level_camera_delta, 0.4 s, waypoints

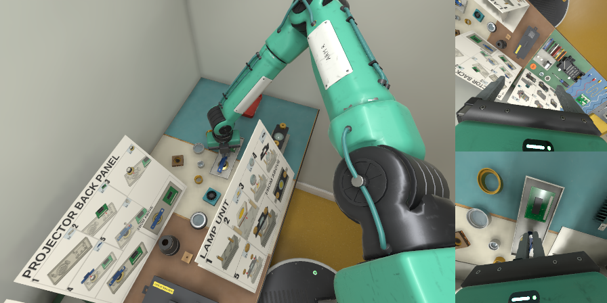R -55 811 462, 1 100 0, 100 -1 7, 8. L -258 380 -82, 0 100 0, 8 0 -100, 110. Base. Camera 853, -5 86 50, 100 6 0

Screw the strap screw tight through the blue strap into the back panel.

R501502500500517500492 L500500500 B500500500
